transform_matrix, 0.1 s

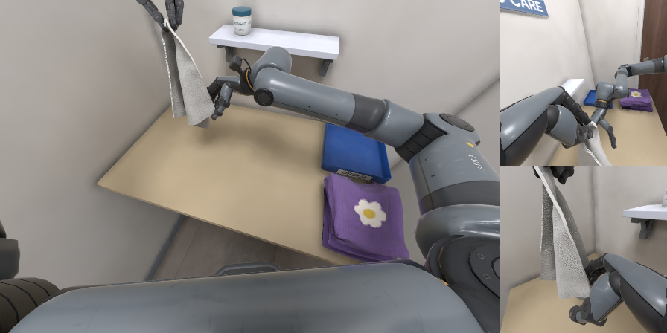R 574 81 213, -24 63 -74, 93 36 0, 52, tips 17 13 124, 27 80 125, 6 81 125, -16 81 121. L 600 135 416, -36 -26 -90, -31 94 -14, 0, tips 17 -34 124, 24 -51 125, 6 -51 123, -13 -48 121. Base. Head -4 55. Camera 122 -5 537, 57 -4 -82, -7 -100 0
right matrix: -0.264 0.934 -0.240 0.574 0.691 0.356 0.628 0.081 0.673 0.000 -0.740 0.213; gripper: 0.052; thumb: 0.017 0.013 0.124; index: 0.027 0.080 0.125; middle: 0.006 0.081 0.125; ring: -0.016 0.081 0.121
left matrix: -0.879 -0.315 -0.358 0.600 -0.231 0.938 -0.257 0.135 0.417 -0.143 -0.897 0.416; gripper: 0.000; thumb: 0.017 -0.034 0.124; index: 0.024 -0.051 0.125; middle: 0.006 -0.051 0.123; ring: -0.013 -0.048 0.121
base: 0.000 0.000 0.000
head: -0.070 0.958

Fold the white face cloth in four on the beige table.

right gripper: 0.040; thumb: 0.017 0.019 0.124; index: 0.027 0.075 0.125; middle: 0.006 0.076 0.125; ring: -0.016 0.075 0.121
left matrix: -0.879 -0.314 -0.358 0.600 -0.230 0.939 -0.257 0.135 0.417 -0.143 -0.897 0.416; thumb: 0.022 -0.076 0.102; index: 0.022 -0.025 0.111; middle: 0.006 -0.041 0.118; ring: -0.012 -0.048 0.121
